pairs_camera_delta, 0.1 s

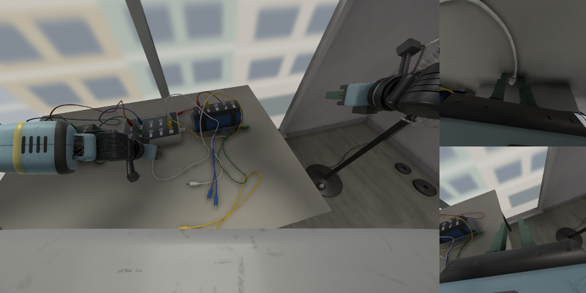R 344 -153 434, -7 -31 95, 100 -7 5, 25. L -259 24 586, 9 10 99, -99 -14 10, 25. Base. Head 0 54. Camera 1304, 0 -59 -81

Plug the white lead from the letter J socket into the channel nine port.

R: position x=-1 y=-1 z=+1 rotation rx=-0.1 ry=+0.0 rz=+0.0 | L: position x=+0 y=+2 z=+4 grip=-25 | base forward=+0 left=+0 turn_left=+0.0
